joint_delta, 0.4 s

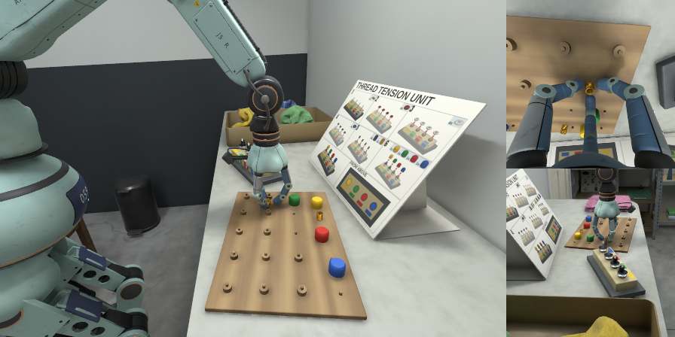R joints 24 47 91 6 35 -61, 481 -224 787, 0 0 -100, 84 54 1, 24, tips 0 -20 147, 17 10 146, -18 10 147. Torso joints 272. Camera 237 -686 1118, 37 83 -43, 90 -43 -5

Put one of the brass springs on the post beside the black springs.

R500500500500500500476t500509500i493497500m508496500
